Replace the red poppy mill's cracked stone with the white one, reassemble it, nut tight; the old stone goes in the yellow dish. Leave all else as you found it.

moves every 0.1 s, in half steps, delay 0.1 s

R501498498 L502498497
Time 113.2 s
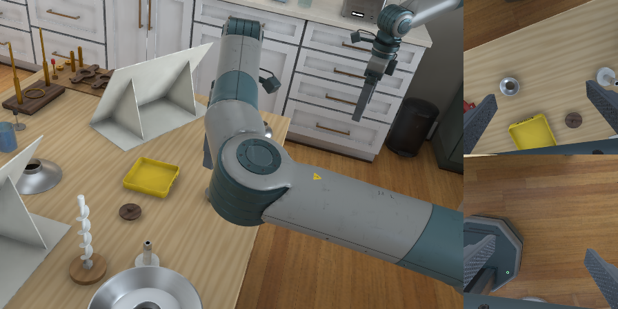C536 R619638509500600500546500589128e696539528 L516637435500600500454500411128e521587352

B502497500
B508489500
L500498500 B516478500
R499502504 B523468500
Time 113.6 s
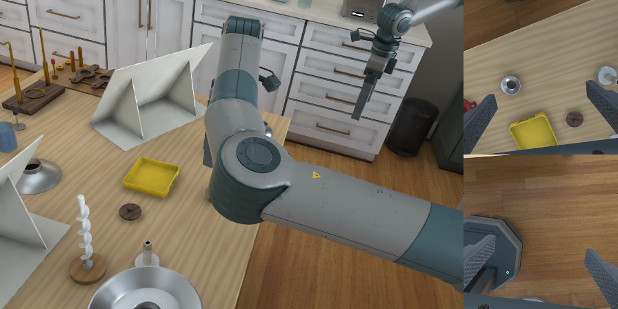C536 R619638510500600500546500589128e695539530 L516636436500600500454500411128e520587354

B529459500
B533452500
B536449501
B537448501
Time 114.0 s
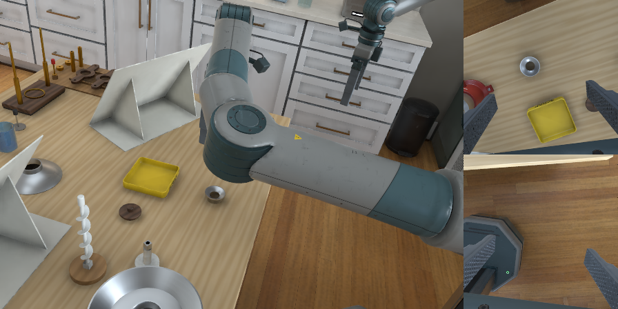C536 R615638534500600500546500589128e692539550 L512637460500600500454500411128e518587374

B536449500
B533453500
B529460500
B523468500
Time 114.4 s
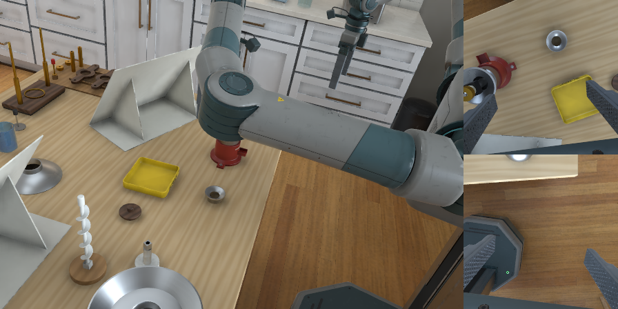C536 R611638560500600499546500589128e689539576 L509637486500600499454500411128e514587400

B515478500
B507489500
hold
hold
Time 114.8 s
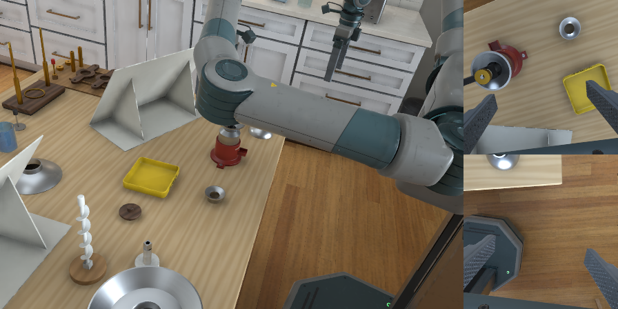C536 R610638569500600499546500589128e687538588 L508637495500600499454500411128e512587411

hold
hold
hold
hold
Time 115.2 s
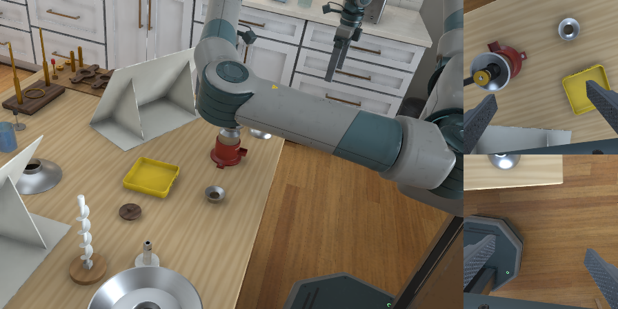C536 R610638569500600500546500589128e687539588 L508637495500600500454500411128e512587412

hold
hold
hold
hold
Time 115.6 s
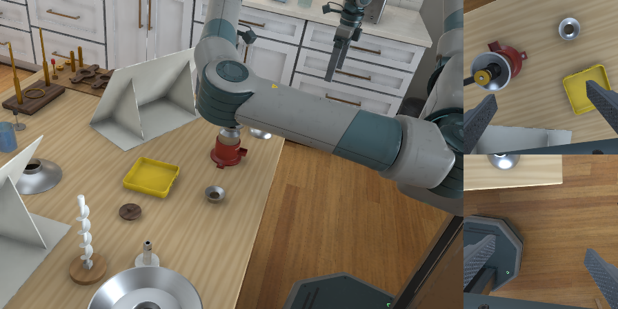C536 R610638569500600500546500589128e687539588 L508637495500600500454500411128e512587412

hold
L518496516500504500460e506480519
L537496537500510500460e511470535
L558496563500516500460
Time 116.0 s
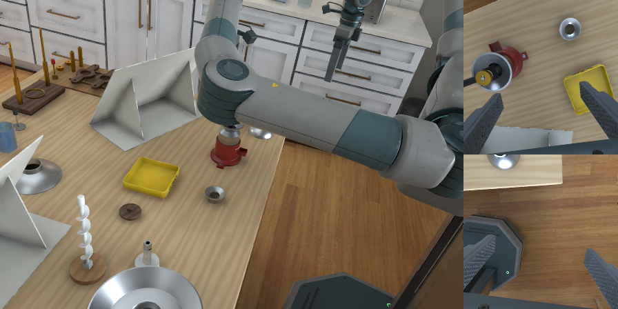C536 R610638569500600500546500589128e687539588 L509637496500600500453500412095e513586412

L571502579500518500460
L574512582500520500460
L569524575502518501488
L551534552502516501500
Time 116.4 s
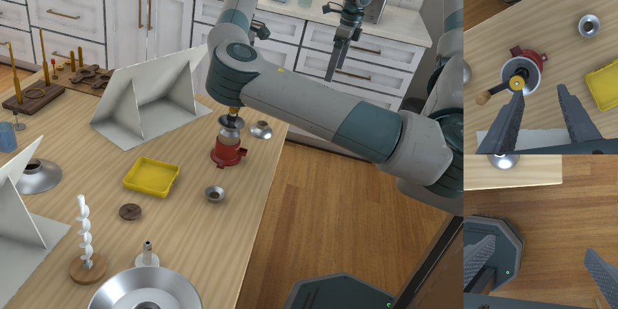C536 R610638569500600500546500589128e687539588 L520638509500600499444499417048e516583423

L532536531503512500500
L517526515
hold
hold
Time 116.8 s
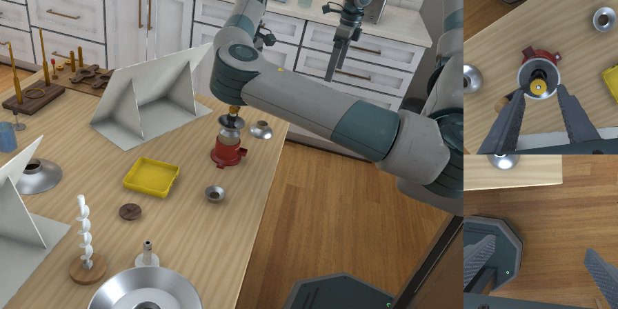C536 R610638569500600500546500589128e687539588 L525643515500600500439500421046e518586430

hold
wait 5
L502496494
hold
hold
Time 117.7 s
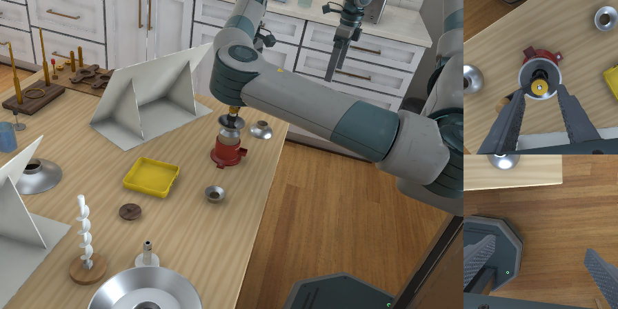C536 R610638569500600500546500589128e687539588 L525643515500600500439500421046e517586430

hold
hold
L500514500
L498530503
L498546506
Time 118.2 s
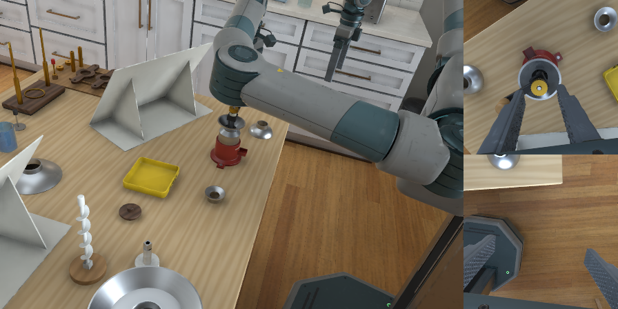C536 R610638569500600500546500589128e687539588 L525643515500600500439500421046e517587430

L498550503
L500546500
L501538498
L501528498
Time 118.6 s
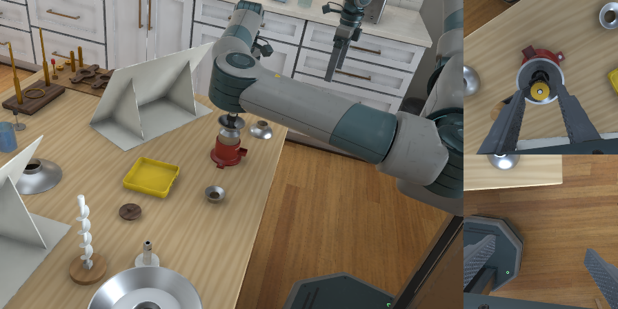C536 R610638569500600500546500589128e687539588 L525651516500600500439500421046e517591431

L501522498
hold
hold
hold
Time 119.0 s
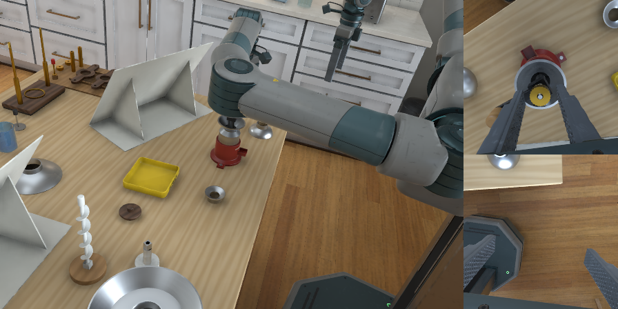C536 R610638569500600500546500589128e687539588 L525656516500600500439500421046e517594431

hold
L501498496500500500460
L501498496500500500460
L502498497500500500460
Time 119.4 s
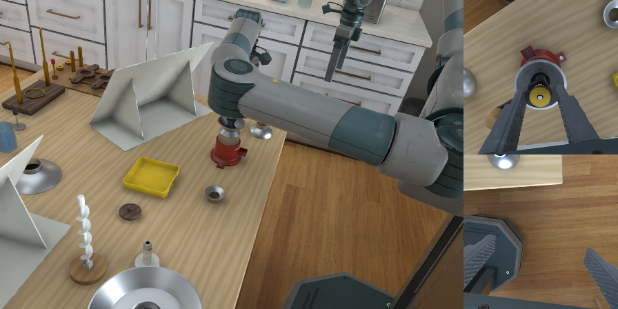C536 R610638569500600500546500589128e687539588 L525656516500600500439500421028e517594431

L501498496499500502490
L501498496500492500490
L500498497500454500490
L500498497500410500500
L501498496500376500500
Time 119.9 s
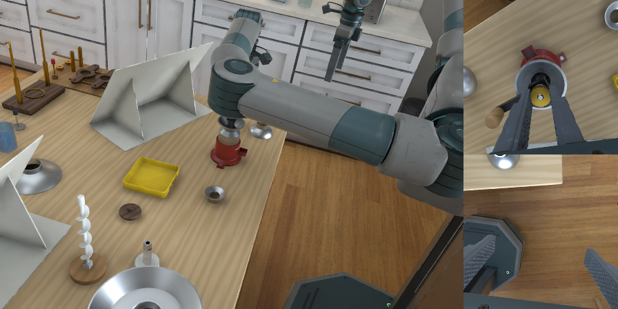C536 R610638569500600500546500589128e687539588 L525656516500600500443500418025e517594431

L500498497500360500500
L501498498500356500500
L501498498500356500500
L501498498500356500500
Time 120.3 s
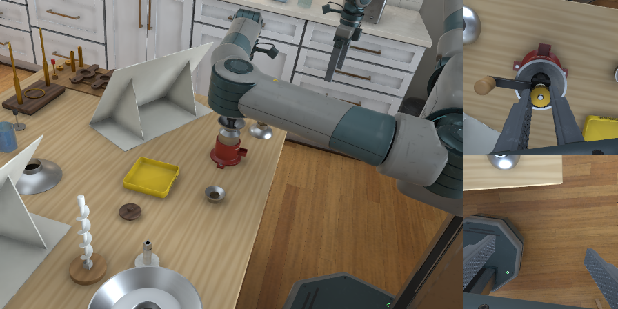C536 R610638569500600500546500589128e687539588 L525656515500600500513500401025e517594431

L500498500500356500500
L500498500500356500500e502492504
L500496500500356500500
L499496502500356500500
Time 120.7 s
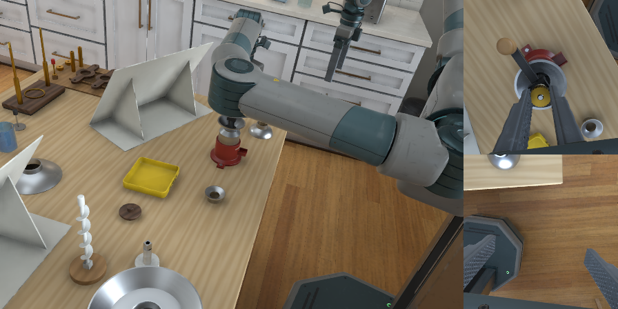C536 R610638569500600500546500589128e687539588 L525656515500600500581500442025e517593431

L499496502500354500500
L499496502502354501500
L498496503502354501500
L496496502502356501500
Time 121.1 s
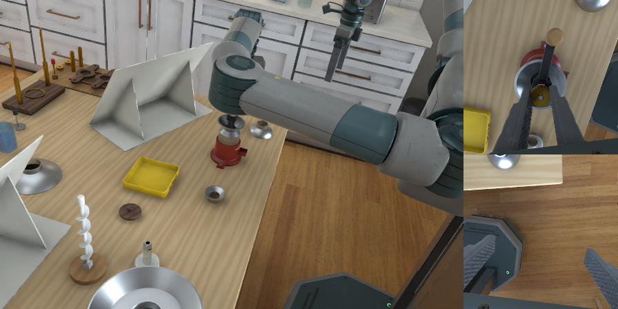C536 R610638569500600500546500589128e687539588 L525656515500600499598500520025e517592431

L496496502502356501500
L496496502502356501500
L494496501502354501500
L494496501500354503500
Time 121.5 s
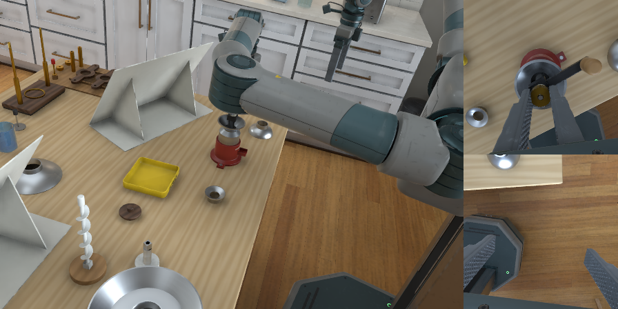C536 R610638569500600500546500589128e687539588 L526656515501600500552500585025e517591431

L493496500500354503500
L493496500500356503500e502488504
L494496498500356503500
L494496498499356502500
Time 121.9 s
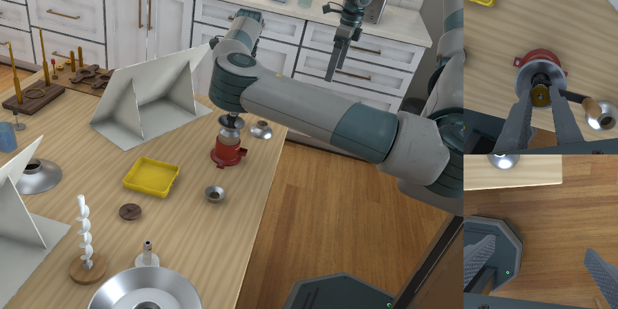C536 R610638569500600500546500589128e687539588 L526656516501600500473500596025e517590431

L494496498499362502500
L495496496499396502500
L495496496499434502500
L495496496499464502500e504488505
